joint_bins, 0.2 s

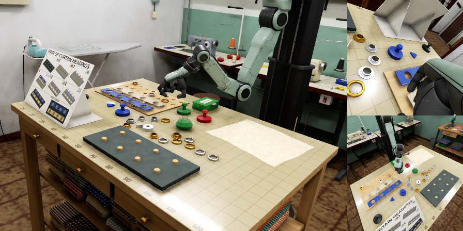R joints 0 16 118 -22 -102 27, 612 -60 85, 0 0 -100, 79 -61 0, 30, tips 22 22 129, 22 90 130, 8 53 89, -14 48 79. Torso joints 652. Base. Camera 1356 1239 595, -47 -80 -37, -87 48 7

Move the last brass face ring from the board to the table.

150 124 134 137 131 115 66 128 128 128 128 128 128 128 128 128 128 128 128 128 128 128 128
